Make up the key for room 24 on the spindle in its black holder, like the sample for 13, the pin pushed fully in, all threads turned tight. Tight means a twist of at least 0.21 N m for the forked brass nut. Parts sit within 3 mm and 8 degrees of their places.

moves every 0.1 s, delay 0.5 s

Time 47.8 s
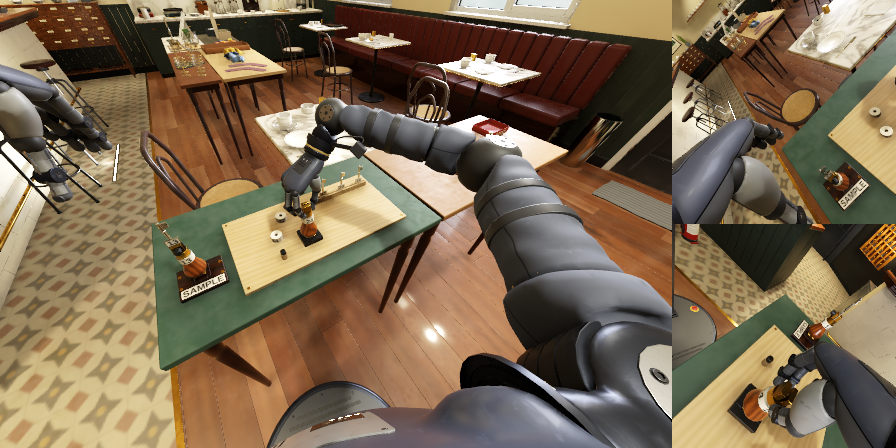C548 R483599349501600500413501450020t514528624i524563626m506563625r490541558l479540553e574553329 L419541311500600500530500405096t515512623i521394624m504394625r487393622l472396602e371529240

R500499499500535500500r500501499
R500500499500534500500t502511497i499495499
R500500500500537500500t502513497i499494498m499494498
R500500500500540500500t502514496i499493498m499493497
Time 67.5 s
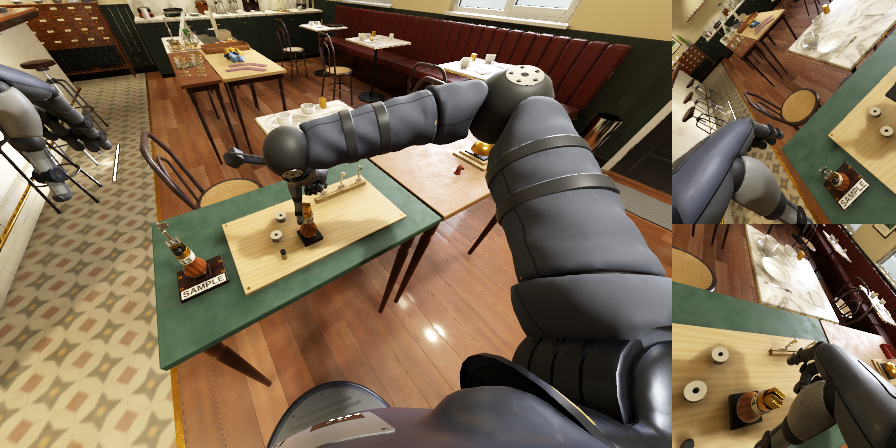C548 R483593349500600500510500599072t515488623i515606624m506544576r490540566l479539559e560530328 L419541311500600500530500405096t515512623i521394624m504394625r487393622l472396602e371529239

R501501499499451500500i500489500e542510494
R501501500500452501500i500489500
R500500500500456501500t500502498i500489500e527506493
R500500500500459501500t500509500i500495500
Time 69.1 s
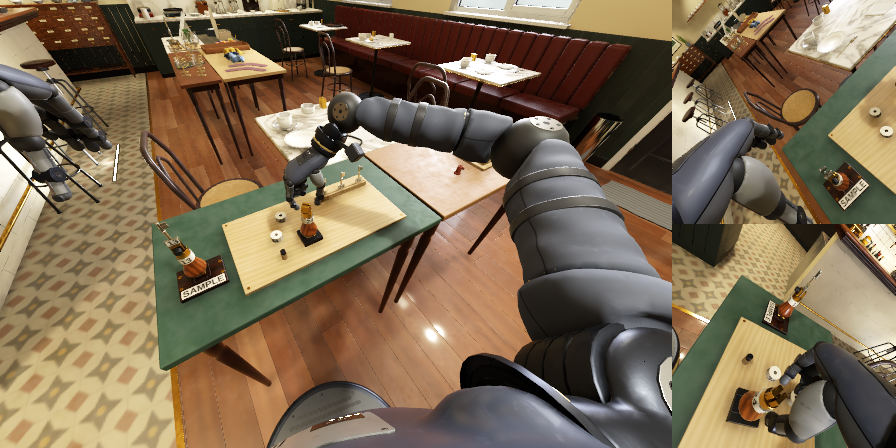C548 R483594349500600500413500451021t515520624i516569625m506543573r490540566l479539559e572548329 L419541311500600500530500405096t515512623i521394624m504394625r487393622l472396602e371529239

R501500500500488499500
hold
R501500500
hold
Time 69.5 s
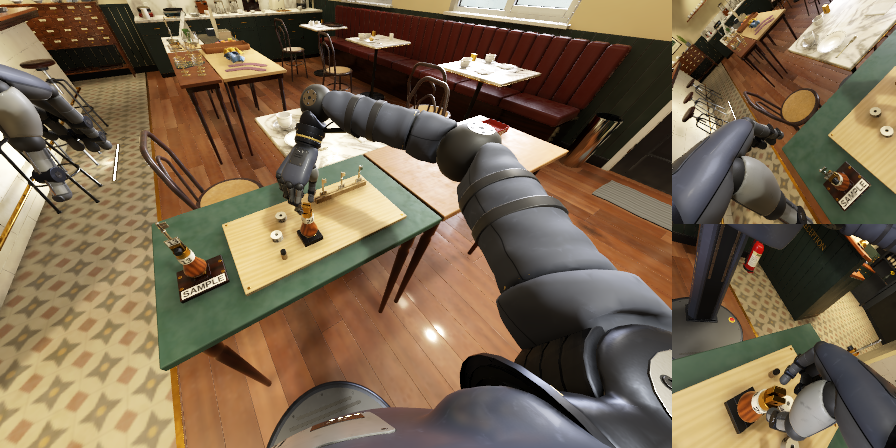C548 R483594349499600500462499407020t515523624i515571626m506543574r490540566l478539560e557549331 L419541311500600500530500405096t515512623i521394624m504394625r487393622l472396602e372529239

hold
R500501500500499500500t500506500i500495500
R500503500500498500500
R499504500500498500500i500494500
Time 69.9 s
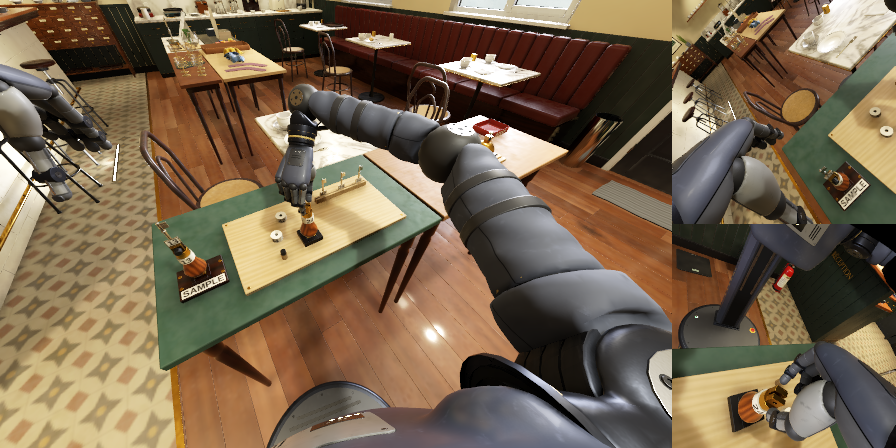C548 R483594349499600499479499402020t515523624i515571626m506543575r490540566l478539560e549550331 L419541311500600500530500405096t515512623i521394624m504394625r487393622l472396602e371529239

R499503500500498500500t500505500i500494500
Rt500504500i500494500
Rt500504500i500494500
Rt500505500i500499500
R500500500501503500500t500508498i501490497m500500499r500500499l501500499
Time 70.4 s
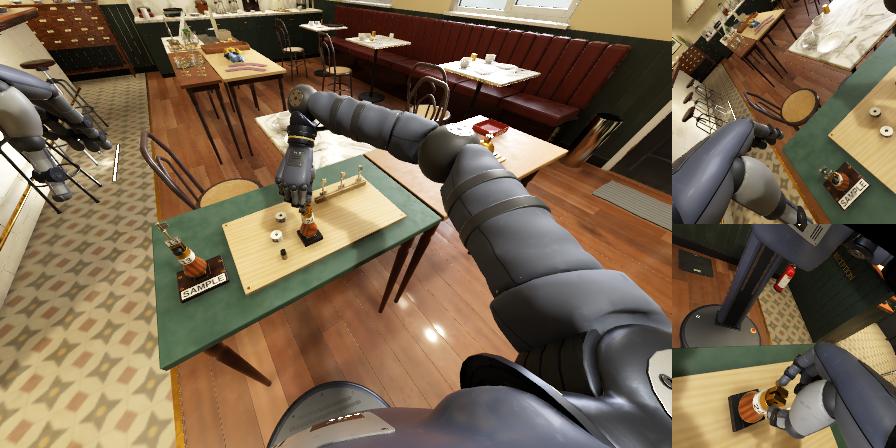C548 R483595349499600499481499402013t515527624i516567626m506543575r490540566l478539560e548550331 L419541311500600500530500405096t515512623i521394624m504394625r487393622l472396602e371529239

R500500500501518500500t502524490i504474489m500500497r500500497l501501498e519497501
R501500500500536500500t505537480i508461478l501500497
R502500500500548500500t506541477i506459474m500500497r500500497l501500497
R502499500500553500500m500500497r500500497l501500497e552496495
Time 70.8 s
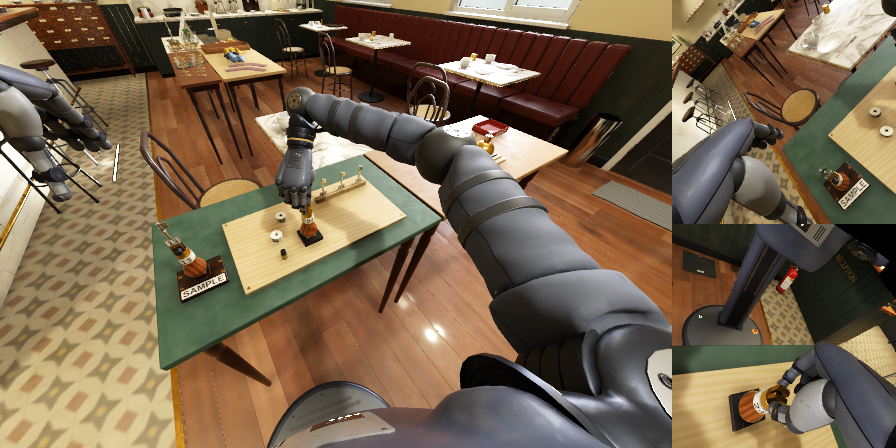C548 R483596349500600499482499402007t515531625i515562626m506543575r490540566l478539560e548551331 L419541311500600500530500405096t515512623i521394624m504394625r487393622l472396602e371529239

R501499500500554501500t512540478i506460475m500500497r500500497
R500499500500554501500t514540478m500500497r500500497l500500498e544485489
R499498500500549501500m500500497r500500497l500500498e534475488
R500498501501542501500
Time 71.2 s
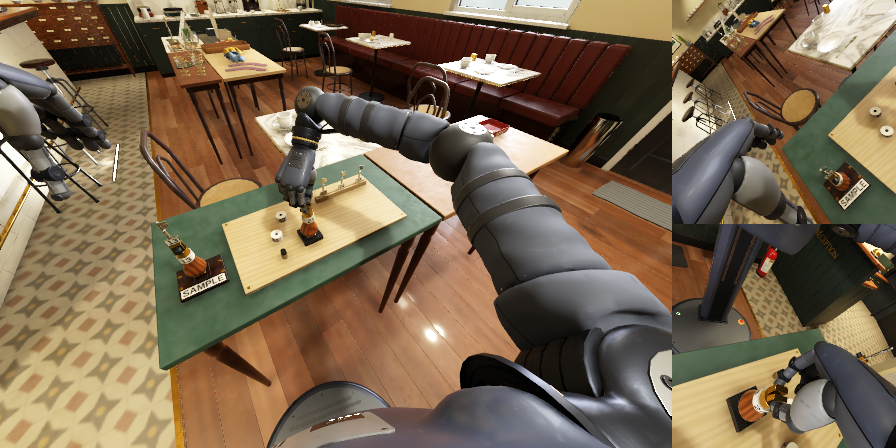C548 R483595349500600500448501415002t511534623i520560626m506543572r490540564l479539558e562550331 L419540311500600500530500405096t515512623i521394624m504394625r487393622l472396602e372528239

R500499500501539501500t514541477i508460476m500500497r500501497l500501498e512471491
R500499500500537500500
R501499500500536500500m500500497
R500499499500536500500m500501498r499501499l500501499e495485498
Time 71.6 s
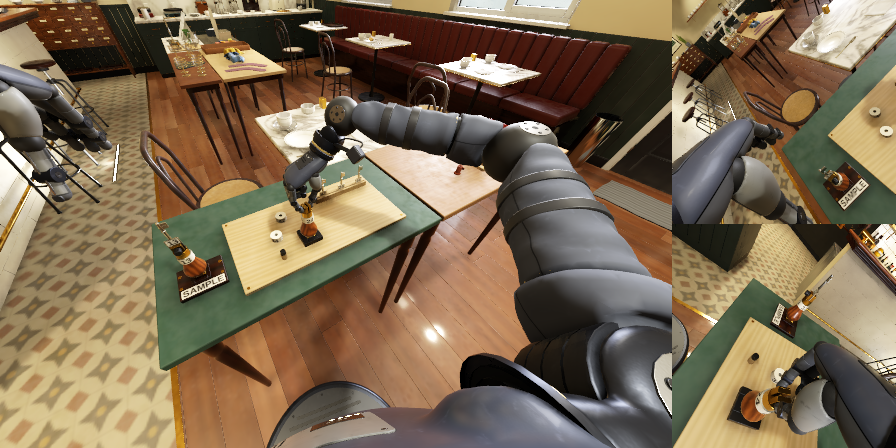C548 R483596349501600500402501479003t510534623i517560625m506544568r490540560l479539555e580544327 L419541311500600500530500405096t515512623i521394624m504394625r487393622l472396602e371529239

R500499499500539500500e491499503
R500499500500540500500
R500499500500529500500t512541477i509460476r500501499l500501499
R499498500500516499500
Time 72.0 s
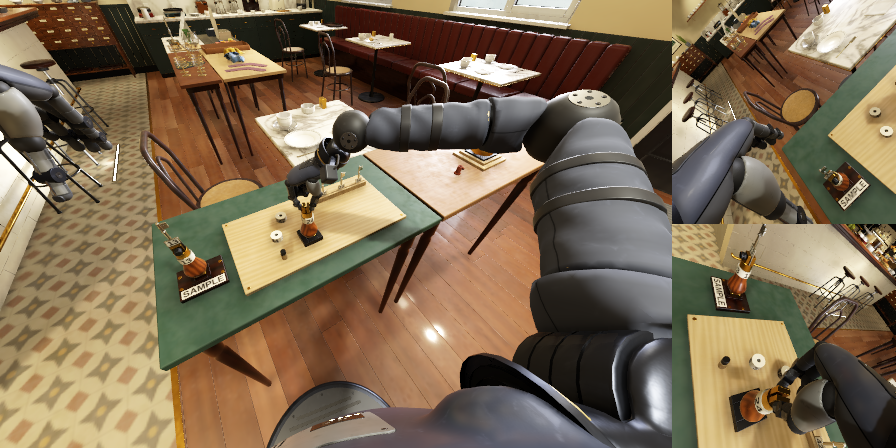C548 R483596349500600500407500536003t513534624i516560625m506544565r490541557l479540552e582532324 L419541311500600500530500405096t515512623i521394624m504394625r487393622l472396602e371529239

R500498500500513499500
R500498500500515500500
R501498499500517500500t515541477r500501500
R500499499500518500500
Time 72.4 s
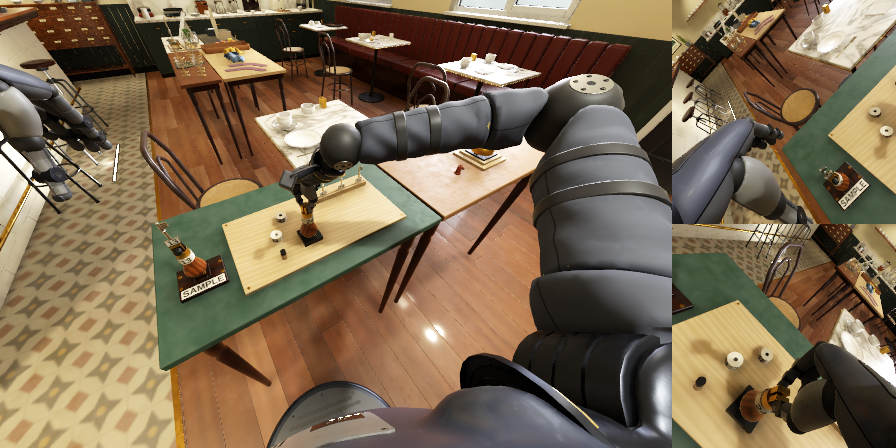C548 R483596349500600500439499580003t512534624i516560625m506545563r490542557l478541551e577531325 L419541311500600500530500405096t515512623i521394624m504394625r487393622l472396602e371529239

R500499499500518499500
R501498499500517499500t517541477
R501498499500516500500
R501498499499515500500e485493500
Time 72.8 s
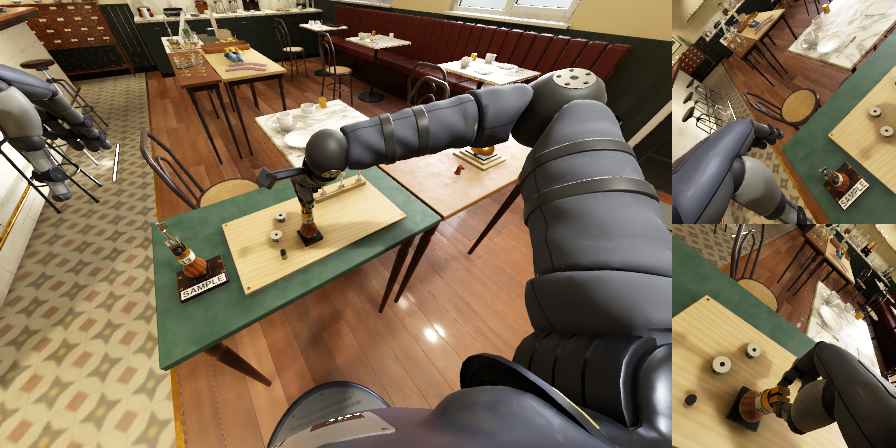C548 R483596349500600500458499591003t510534623i516560625m506545563r490543556l478542551e573530326 L419541311500600500530500405096t515512623i521394624m504394625r487393622l472396602e371529239

R501499499499512499500t519541476
R501498499500510499500
R501498499500508500500
R501499499500506500500t521541476
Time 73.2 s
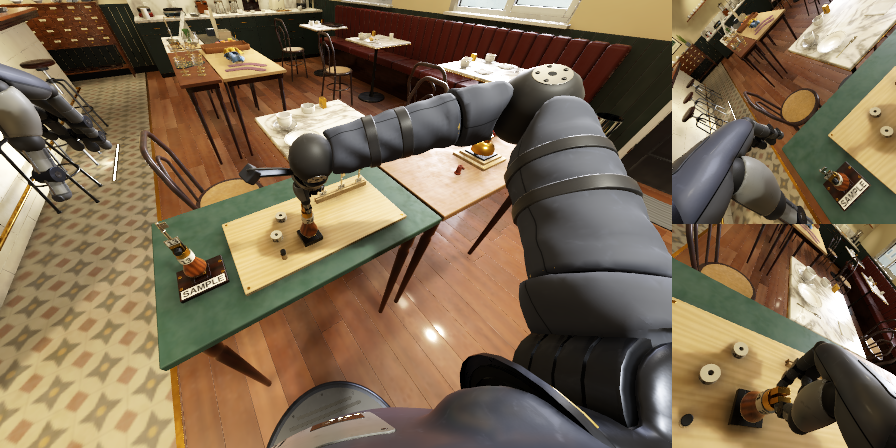C548 R483596349500600501480499598003t509534623i516560625m506545563r490543556l478542551e568530327 L419541311500600500530500405096t515512623i521394624m504394625r487393622l472396602e372529239

R501498499499504499500
hold
hold
R501498499500501500500
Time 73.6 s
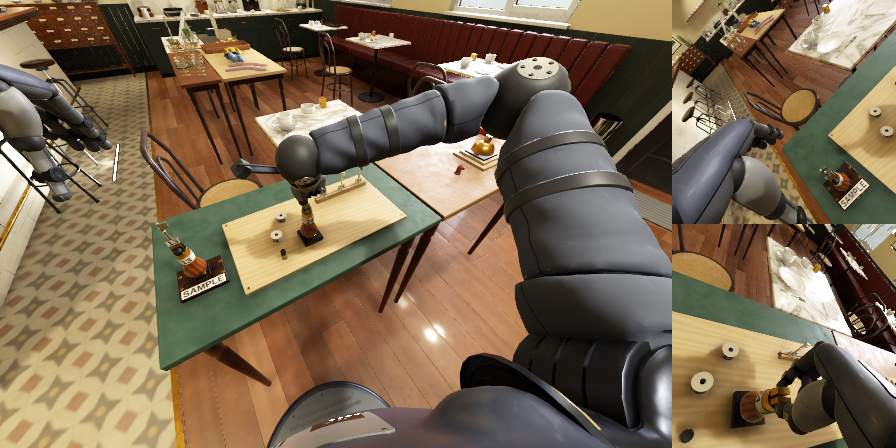C548 R483596349500600501498499600003t508535623i517560625m506545563r490543556l478542551e563528327 L419541311500600500530500405096t515512623i521394624m504394625r487393622l472396602e372529239

hold
R501499499500500500500t517532485i505469484
R500499499500493500500t507512497i501489496
R501498499500486500500t500499500i500501500
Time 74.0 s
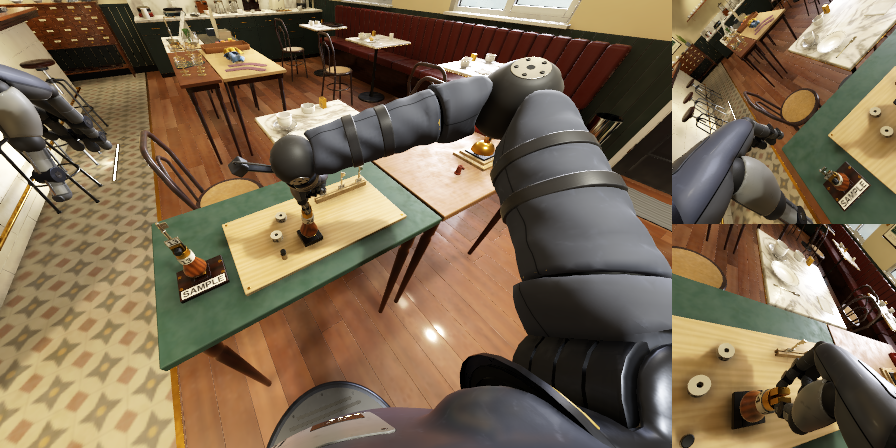C548 R483596349500600500503500600003t508534623i517560625m506545563r490543556l478542551e561528327 L419541311500600500530500405096t515512623i521394624m504394625r487393622l472396602e372529239

R501498499499485500500t500498500i500502500
R501497500499487500500t500497500i500503500
R500493499500490500500t500497500i500503500
R500491499500494500500t503488500i499512500m500499505r500498503l500498504
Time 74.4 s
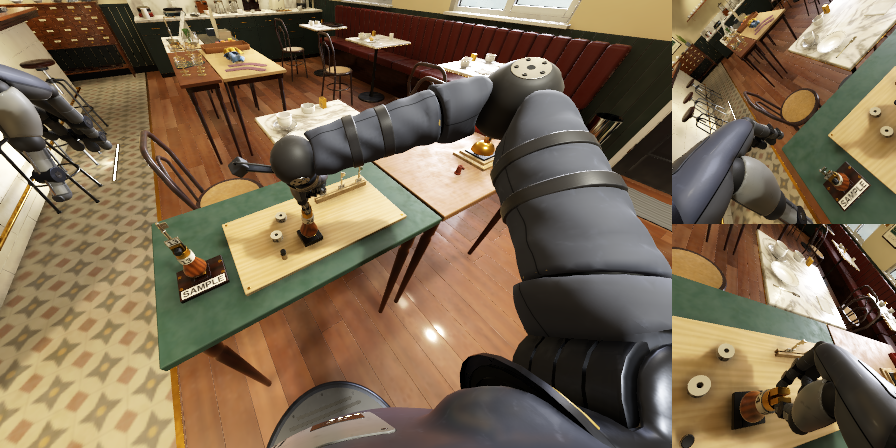C548 R483596349500600501501499600003t508534623i517560625m506545563r490543556l478542551e562528327 L419541311500600500530500405096t515512623i521394624m504394625r487393622l472396602e372529239

R500494499t505487500i499516499m500500506r500499503l500499503
R500497500500499500500t505491501i499509500m500500506r500498506l501498506
Ri499502500m500500506l501500503
Rt502499500i499498500m500499505l500500503
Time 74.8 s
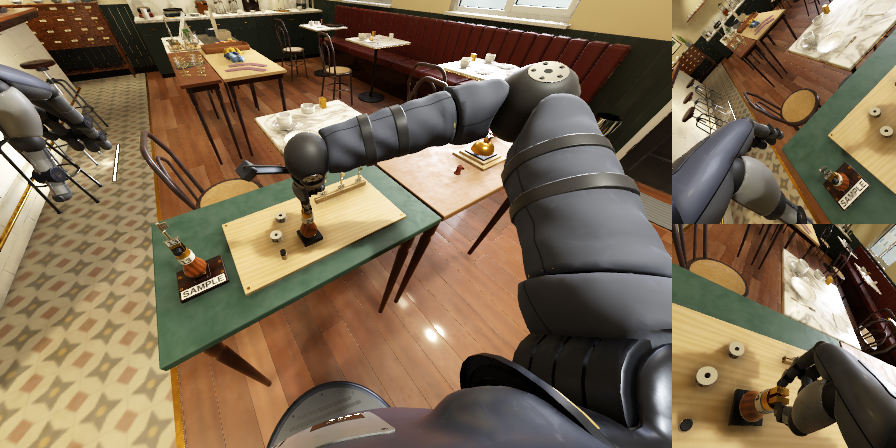C548 R483595349500600500480500598008t508531624i517564626m506545563r490543556l478542551e568529326 L419541311500600500530500405096t515512623i521394624m504394625r487393622l472396602e371529239

Rt501500500r500500502l500500501
Rt501497501i500504501m500500506r500500502
Rt500488502i503514502m499505523r500500502
Rt500477500i504522500m498528543r500500502l501499501
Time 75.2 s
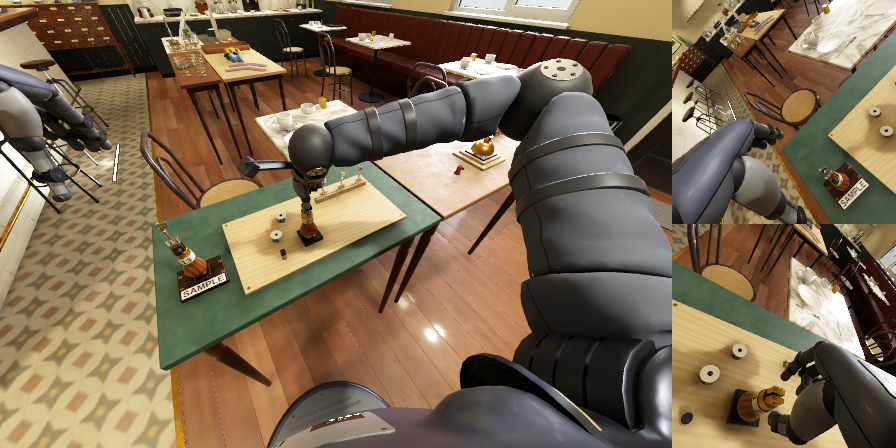C548 R483593349500600500476500597027t513519624i516577625m506544569r490542560l478540555e569528326 L419541311500600500530500405096t515512623i521394624m504394625r487393622l472396602e371529239

Rt501475498i507520499m500552543
Rt501481497i506516497m501555526l500500502
Rm502534507
R500500500t500497499m501516500l500500501
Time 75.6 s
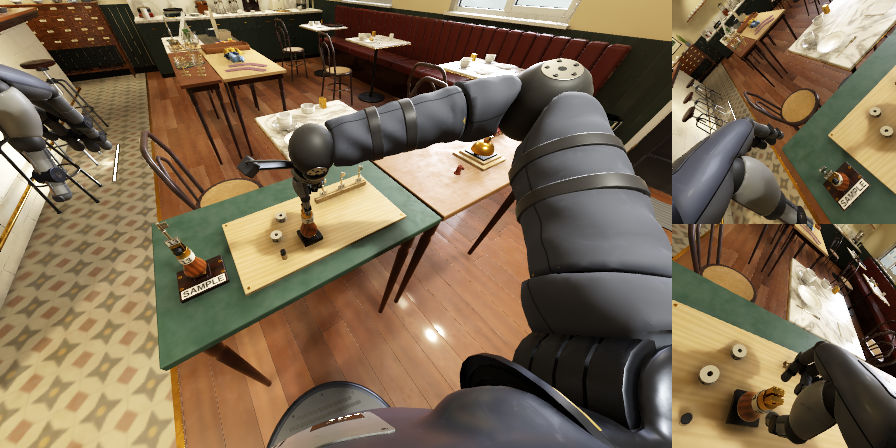C548 R483593349500600500476500597030t515516625i515579626m506543577r490541564l478540557e569528326 L419541311500600500530500405096t515512623i521394624m504394625r487393622l472396602e371529239

hold
hold
Lr500502500
Li501500500m501500500r500520501l501508504
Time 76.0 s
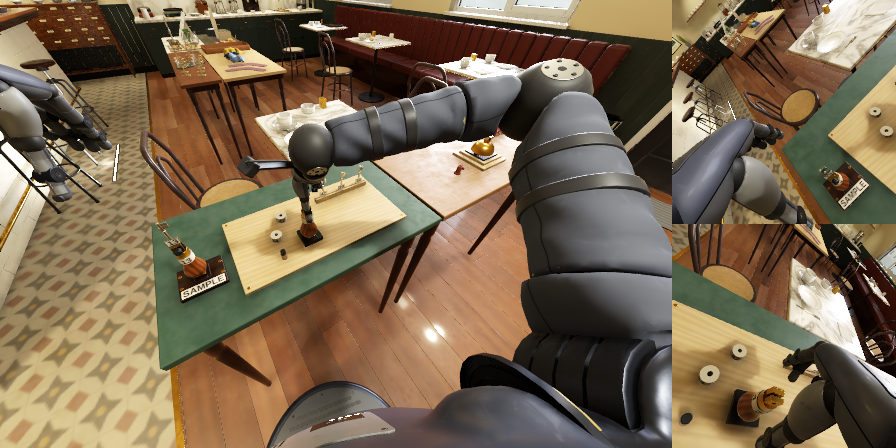C548 R483593349500600500476500597096t515489624i523603625m506597626r490541566l479539559e569528326 L419541311500600500530500405096t515512623i521394624m504394625r487393622l472396602e371529239

Li502500500r501552487l503537506
Li502500500m502500500r502562457l507561486
Lr502541447l506553460
Ll504526456
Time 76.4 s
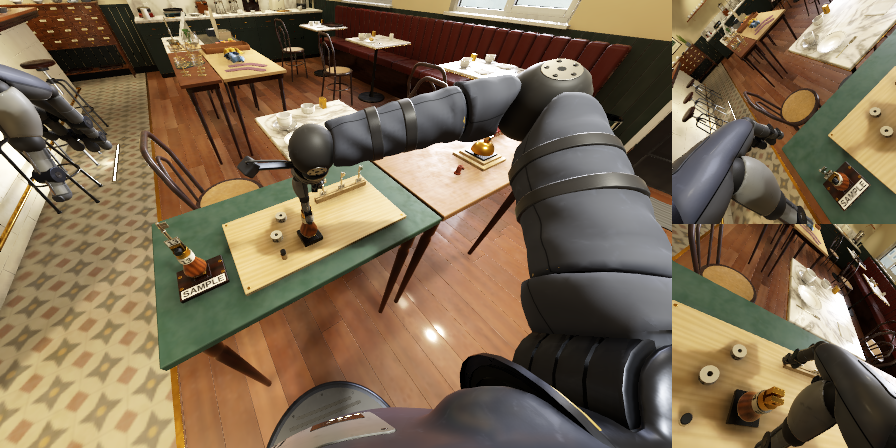C548 R483593349500600500476500597096t515488623i523603625m506606625r490541566l478539560e569528326 L419541311500600500530500405096t515512623i521394624m504394625r487393622l472396602e371529239

Lr501501488l500503474
Lr500500498l500500492
Lr500500498l501500498
Lr500499496l501500496
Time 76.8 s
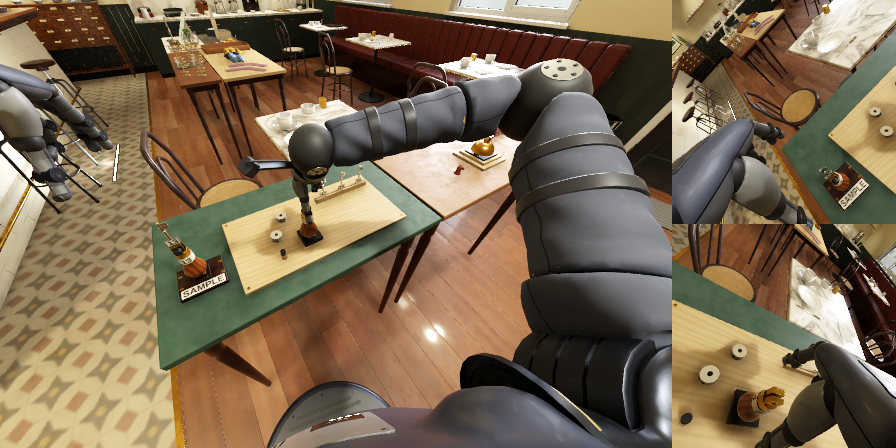C548 R483593349500600500476500597096t515488623i523603625m506606625r490541566l478539560e569528326 L419541311500600500530500405096t515512623i523395624m506394625r489456593l477449599e371529239

Lr500500498l500499497
Lr500500499l500500498
R500496500t500511501i501495500m500493500 L502503501t500494501i501510501m500507500l500500499
R500487500t500517501i501489500m500488500 L508511503500501500500t500488501i501515501m500512500
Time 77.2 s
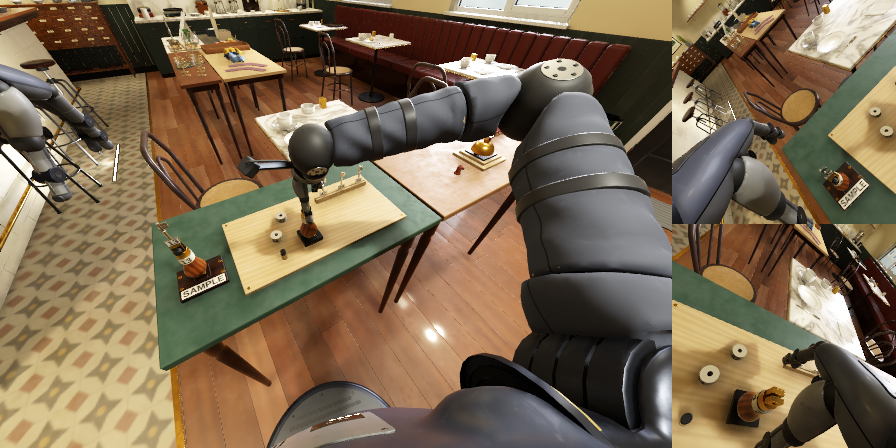C548 R483593349500600500476500597096t515488623i523603625m506606625r490541566l478539560e569528326 L419541311500600500530500405096t515512623i523394624m506394625r490460569l479462563e371529239

R503483505t500515501m500488500 L516520506500503500500t500487501i500513500m500512500
R509488519500497500500t500513500i500495498m500488500e512495496 L523529509500504500500t500487500i500511500m500512500
R516495532500494500500t500514500i500492499m500488500 L527536512500504500500t500488500i500512500m500512500
R521502541500493500500t500513500i500488500m500488500 L530539513500505500500t500487500i500513500m500512500
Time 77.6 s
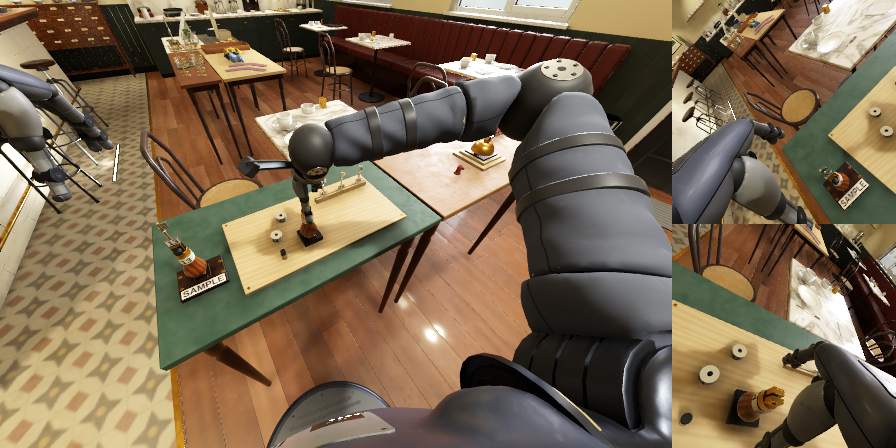C548 R483592349500600500476500597096t515490624i523601626m506604625r490541566l478539560e569528326 L419541311500600500530500405096t515511623i523397625m506395625r490460567l479461560e371529240

R522507546500493500500t500512500i500487500m500488500 L531540513500505500500t500488500i500512500m500512500
R522509547500492500500t500509500i500488500m500488500 L530540513500505500500t500489500i500512500m500512500
R522509545500492500500t500508500i500488500m500488500 L529541512500505499500t500490500i500511500m500512500
R522510544501493500500t500509500i500488500m500488500e508512500 L529541512500505499500t500491500i500505500m500511500
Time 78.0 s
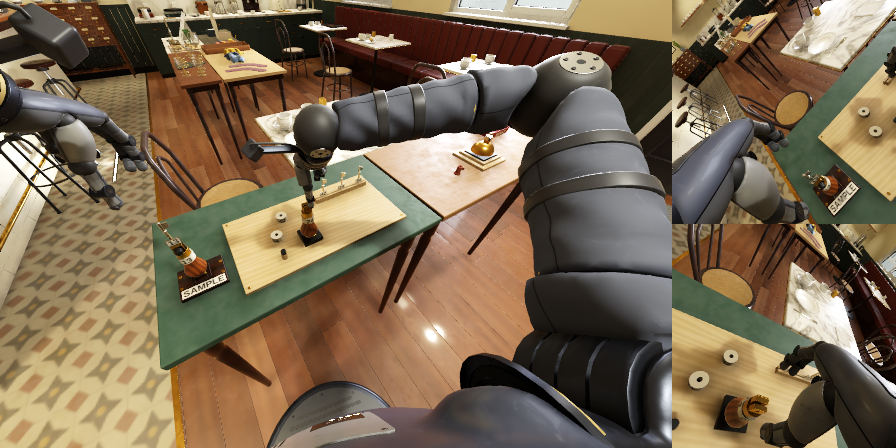C548 R487587357500600500471500596064t515510624i524590625m506588625r490541566l478539560e574527325 L428554315500600500525500403065t515494624i524415625m506412625r490460566l479461560e373532246

R521512542501493500500t500501500i500499500m500499500e504511501 L529540512500505500500t500496500i500503500m500505500
R518512537501493500500t501515496i499493498m500493497r500500499l501500498 L529541512500505500500t500497500m500503500
R515512530501495500500t500503500i500495500m500496500r500500501l501500500 L529541512501505500500t500499500
R511511523500496500500t501511497i499493499m500493498r500500499l500500499 L528540512501505500500t500493498i499504499m500505498r500500498l500500499e516517522
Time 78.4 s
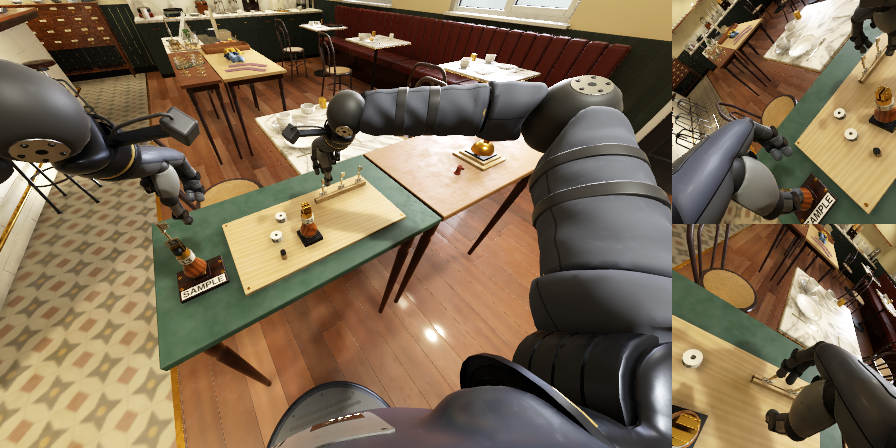C548 R495590374500600500462501592038t515522624i524575625m506574625r490541566l478539560e580532324 L440569320500600500518500402039t515481624i524429625m506426625r490460566l479461560e375536253

R507511516500497500500t499495502i500501501m500501502r500500501l500500501 L526538511500504500500t500499500i500501500m500501500r500500499l501500500
R503511507501498500500t500504499i500497499m500498499r500499500 L523535509500504500500t500494499i500503499m500503499r500500499l500500499
R501509502t501515494i499491497m500492497r500500498l500501498 L519530507501504499500t500502500i500499500m500499500r500500501l500500501
Rt500497501i500500501m500500501r500500501l500500501 L514523505t500501500i500498500m500498500
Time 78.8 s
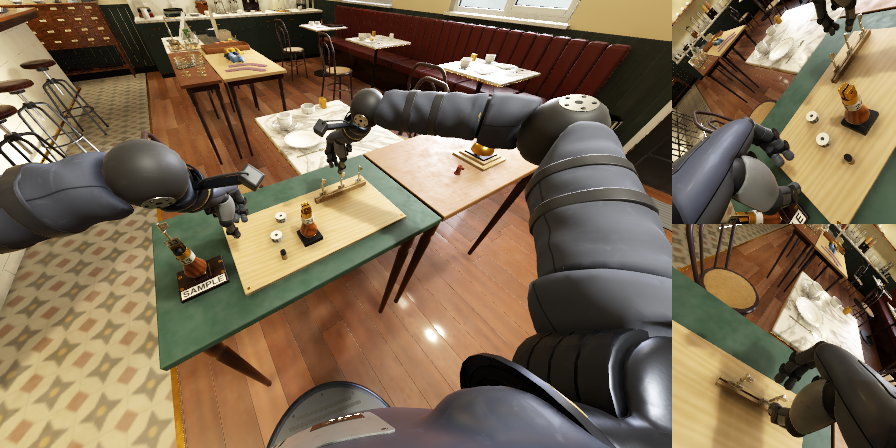C548 R504595392500600500452500588018t516533623i524566625m506565624r490541565l479539559e582538325 L453588325500600499510499401026t515475624i524434625m506433625r490460566l479461560e381544265

Rm500503502r500500501l500500501 L509519503500502500500t500502501
R499500499t499488504 L505515502m500499501
L501510501
hold
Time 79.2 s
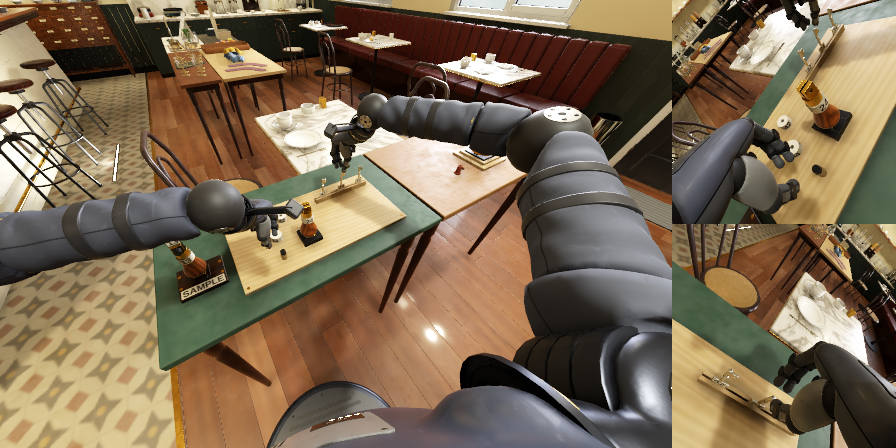C548 R506600398500600500449500586012t516535623i523562624m506562624r490540566l479539559e581542326 L464604330500600499504499400019t515470624i524437625m506436625r490460565l479461559e389552274

hold
hold
hold
L500500500
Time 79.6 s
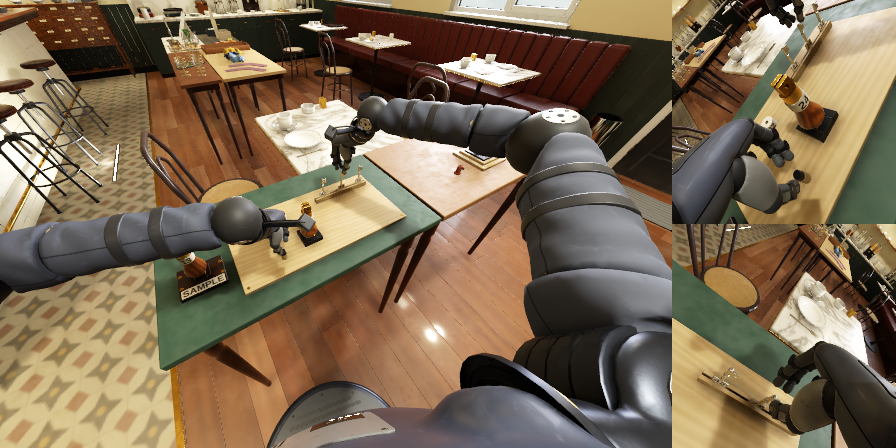C548 R506601398500600501449500586017t515531624i523563626m506563625r490540566l479539560e581543326 L468612331500600500501500400023t515472624i524434625m506434625r490460566l478461560e392558277

R500503500 L500502500
R500511500 L500507499
R501520500 L500510499t500494500i500504500m500505500
R501525500e499508501 L500510500
R500524500e498507501 L500508500t500494500i500504500m500506500
R499519499 L500506500t500495500i500504500m500506500e500501500
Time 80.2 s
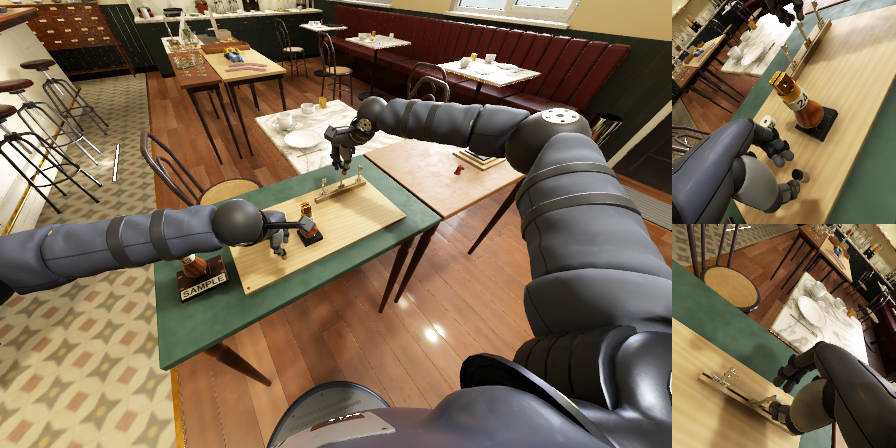C548 R506601398500600501449500586017t515531625i523563626m506563625r490540566l479539560e581543326 L467613331500600500501500400023t515472625i524434625m506434625r490460566l478461560e392559277

R500514499t500506500i500493500m500495500 Lt500495500i500504500m500505500e500500500
R500509500 L500501500t500499500i500504501m500506500
R501508500t500506500i500493499m500495500 Lt500500499i500504500m500501499
R500506501t500505500i500493499m500495500 Li500506500
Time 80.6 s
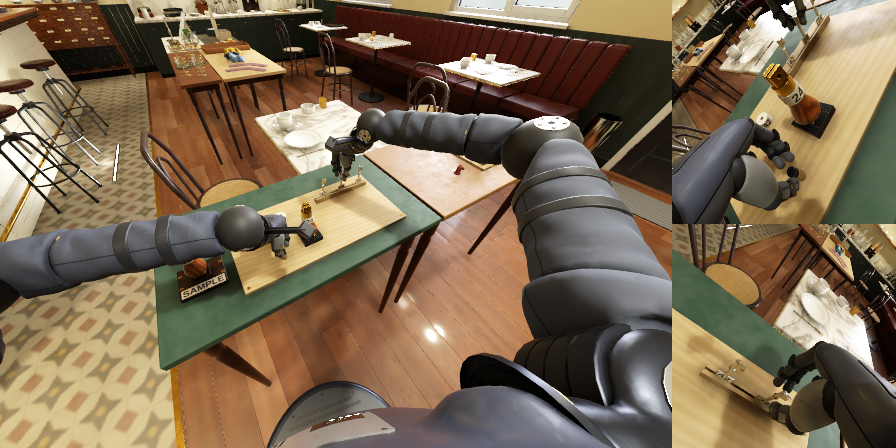C548 R507609398500600500449500586017t515531625i523563626m506563625r490540566l479539560e580546327 L467616331500600500501500400016t515468625i524437625m506438626r490460566l478461560e392561277

R500504501t500505500i500494500m500495500 Lt500493498i500502499m500503499l500500499
Rt500505500i500498500m500495500 Lt501488497i499503498m500505498r500500498l501500498
Rt500503499i499497499m500499500 Lr500500497l501500497
Rt500507497i499495497m500498498r500500499l500500499 Lt501489497i499505498m500506497r500500497
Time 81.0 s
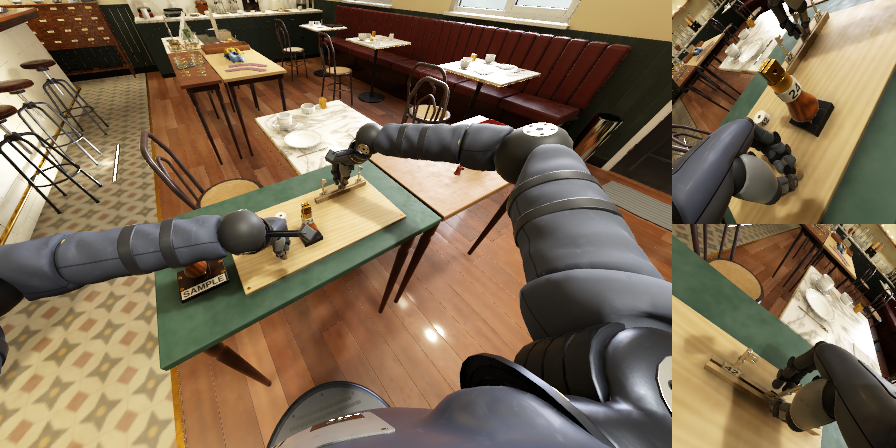C548 R506615398500600500449500586009t515535625i524558626m506559625r490540566l479539560e579548327 L467618331500600500501500400008t515465625i524441626m506444626r490460566l478461560e392561277

Rt501512495i499494497m500496497r500500497l501500497 Lr500500497l501500497
Rt502514495i499494497m500495497 Lr500500497
Ri498494497r500500497l501501497 Lr500500497l501499498
R501497499i498494497m499496498r500500497l501500497 L501497500r500500497l500500498
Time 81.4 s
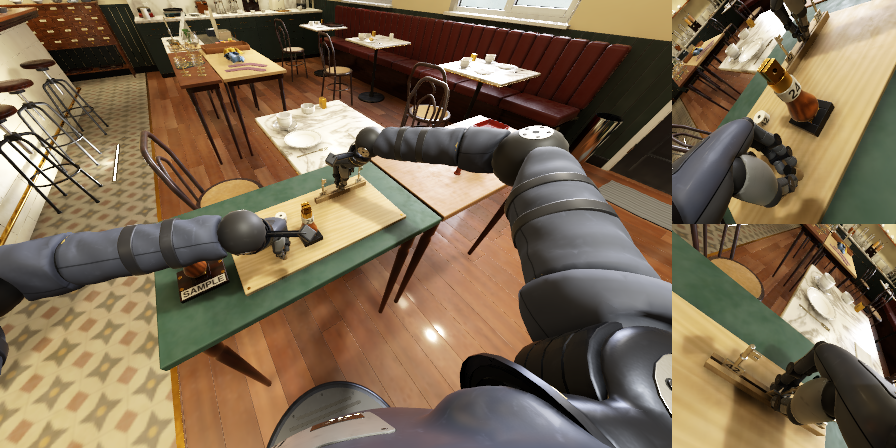C548 R506617398500600501449500586000t515539625i524553626m506554626r490540566l479539560e579549327 L467618331500600500501500400006t515464624i524442626m506444626r490460565l479461559e392561277

R501490499i498494497r500500497l500500498 L501490500
R500483498i498494497r500500497l500500498 L501485500500501501500r500499497l500500498
R499479497499500500500 L501485499500503504500
R496478492498500499500i499494497m500497499r500501497l500501498 L504488499499507508500
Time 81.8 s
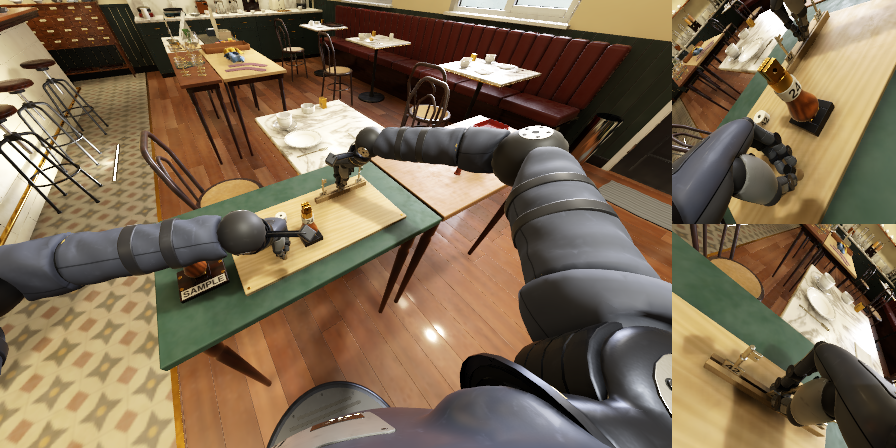C548 R506617398500600501449500586000t515539624i524552626m507553625r490540564l479539557e579549327 L467618331500600500501500400005t515464624i524443625m507444625r490460562l479461556e392561277

R491474483496501498500i499496497m500496498l500501498 L508489500498512514500t502490497r500499499l500499499e515479514
R485471475495501497500e498490499 L511490500498517519500e522475518
R481470467494501496500r499501499l500501498e492477499 L514490499500520522500e526476518
R479471462493502496500e488471499 L516491499501521524500t501490497r499499499l500499499
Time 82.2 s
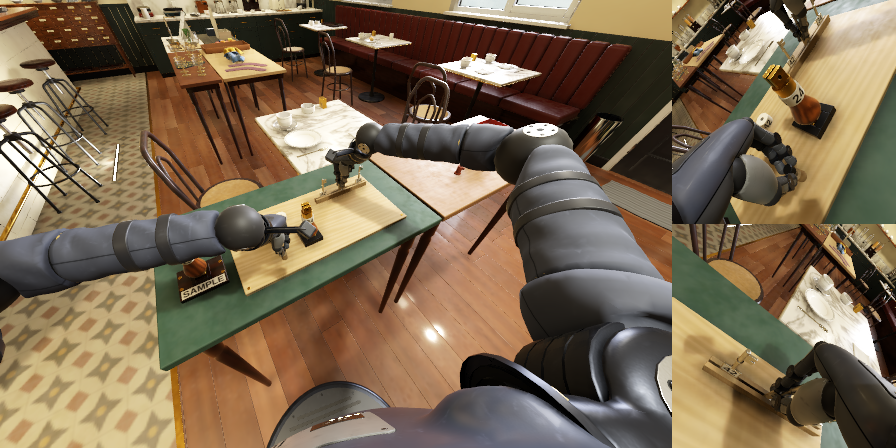C548 R506613398500600500449500586000t515539624i523551626m506553624r491540560l479540554e580547327 L468614331499600500500500400005t515464624i524443625m507445625r490460558l479461553e393558277

R477471460493502496500e486475499 L517492498502521524500
R477474460493502496500t502511496i499492498r500501499e485480499 L516493498504521524500
R477476460493502496500e483481499 L516493499506521523500r500498499l500499500
R477479461493501496500e482483499 L516493498507521523500
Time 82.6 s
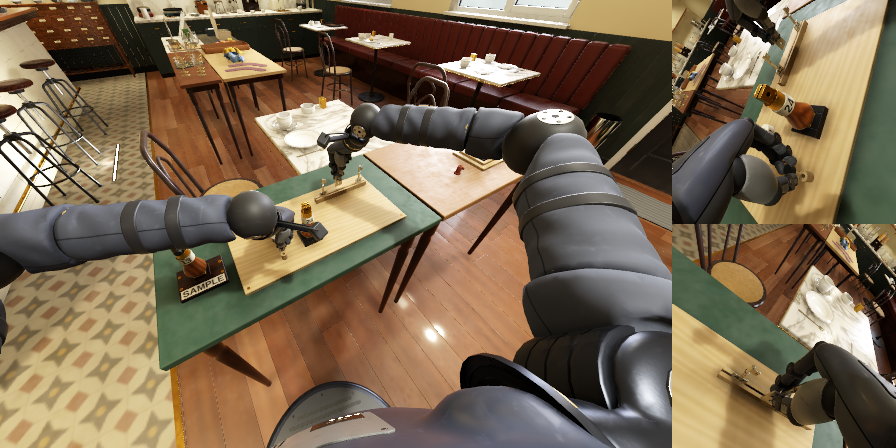C548 R503602391503600496450505586000t515540624i523552626m506554625r491541557l479541552e580543326 L470609331479598499483496401005t516464624i524443625m507445625r490459557l479460552e399551282

R479484463494501497500e483486499 L515494498509521522500
R482489468495501497500 L515495498510521521500
R485497475495501498500 L514495499511521521500e524490504
R490503483496501499500 L513495500513521520500e515505505
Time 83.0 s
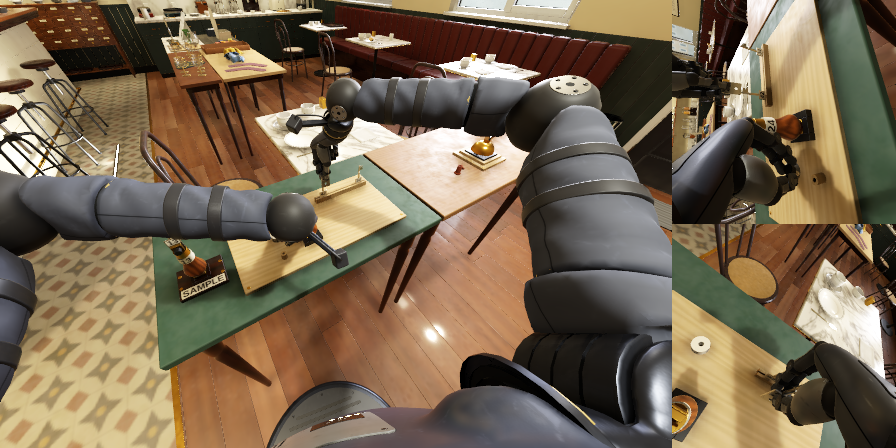C548 R492589371509598484454518587000t515540624i524553626m506554625r490542556l478541551e572529326 L477605331444581518452487413005t516464624i524443625m507445625r490458556l478459551e416540291

R495508492 L512496502514521519500e505519505
R498509498 L511497503514520518500e499523504
R500506500 L508497505514519516500e493521502
L504497506513516513500e489517500
